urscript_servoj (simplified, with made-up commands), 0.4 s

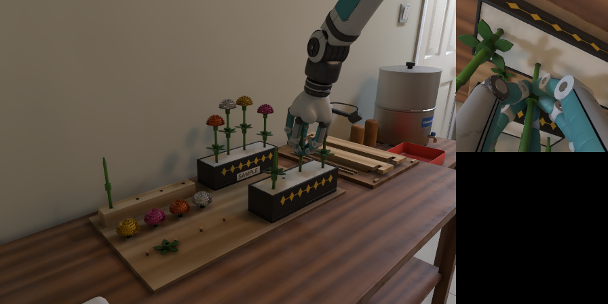R joints 35 34 103 4 29 -79, 553 -332 142, 21 -11 -97, 75 66 9, 8, tips 0 -11 146, 12 -4 146, 7 10 147, -7 9 147, -11 -3 146. Torso joints 703. Base. Camera 278 477 441, 49 -80 -34, -86 -51 -2
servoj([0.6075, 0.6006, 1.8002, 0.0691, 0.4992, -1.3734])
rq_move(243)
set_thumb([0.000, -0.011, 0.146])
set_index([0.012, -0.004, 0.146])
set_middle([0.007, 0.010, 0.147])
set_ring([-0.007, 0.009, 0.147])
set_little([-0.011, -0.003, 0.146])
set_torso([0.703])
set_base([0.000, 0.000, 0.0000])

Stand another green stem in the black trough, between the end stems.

servoj([0.6072, 0.5983, 1.8006, 0.0676, 0.5009, -1.3722])
rq_move(242)
set_thumb([0.000, -0.012, 0.146])
set_index([0.013, -0.004, 0.146])
set_middle([0.007, 0.011, 0.147])
set_ring([-0.007, 0.010, 0.147])
set_little([-0.012, -0.003, 0.146])
set_base([0.000, 0.000, 0.0001])
